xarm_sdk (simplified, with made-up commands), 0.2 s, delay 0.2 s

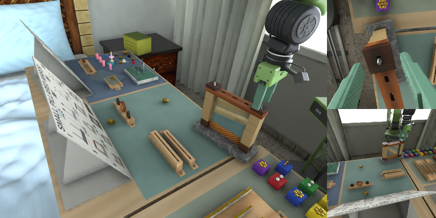R 616 160 222, -1 0 -100, 78 63 -1, 54. Base. Camera 957 686 585, -6 -80 -59, -100 4 4
arm.set_servo_cartesian([616.4, 159.7, 222.4, -179.7, -0.3, 129.2])
arm.set_gripper_position(439)
base.move(0.0, 0.0, 0.0)

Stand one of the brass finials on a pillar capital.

arm.set_servo_cartesian([682.6, 157.2, 224.0, -180.0, -1.2, 131.0])
